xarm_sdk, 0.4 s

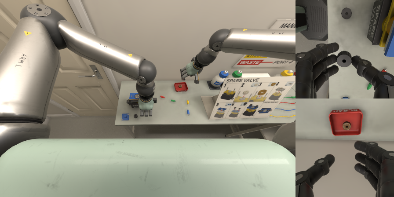R 597 -276 169, 36 -3 -93, -9 99 -6, 35, tips 0 -27 145, 23 25 146, 0 26 147, -23 25 146. L 358 7 129, 0 0 -100, 100 1 0, 24, tips 0 21 145, 23 -19 146, 0 -21 147, -23 -18 146. Base. Head 0 60. Camera 122 -2 679, 50 0 -87, 0 -100 0
right.set_servo_cartesian([596.9, -276.4, 168.5, -176.1, 20.7, -173.4])
right.set_gripper_position(239)
right.move_thumb(0.0, -27.1, 145.1)
right.move_index(23.0, 25.2, 146.1)
right.move_middle(0.0, 26.0, 147.0)
right.move_ring(-23.0, 24.6, 146.2)
left.set_servo_cartesian([358.0, 7.5, 129.3, 180.0, -0.2, 90.5])
left.set_gripper_position(160)
left.move_thumb(0.0, 20.6, 144.5)
left.move_index(23.0, -18.9, 146.4)
left.move_middle(0.0, -20.7, 146.6)
left.move_ring(-23.0, -17.6, 146.0)
base.move(0.0, 0.0, 0.0)
head.move(0.0, 60.1)

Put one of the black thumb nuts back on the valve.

right.set_servo_cartesian([597.0, -276.4, 168.9, -176.0, 20.8, -173.4])
right.move_thumb(0.0, -27.2, 145.1)
right.move_index(23.0, 25.3, 146.0)
right.move_middle(0.0, 26.3, 147.4)
right.move_ring(-23.0, 24.9, 146.3)
left.set_servo_cartesian([422.9, 20.9, 168.2, 180.2, -0.4, 90.5])
left.set_gripper_position(143)
left.move_thumb(0.0, 20.7, 145.5)
left.move_index(23.0, -19.2, 146.7)
left.move_middle(0.0, -17.9, 145.9)
left.move_ring(-23.0, -17.2, 146.4)
base.move(-0.1, 0.0, 0.0)
head.move(-0.1, 59.9)
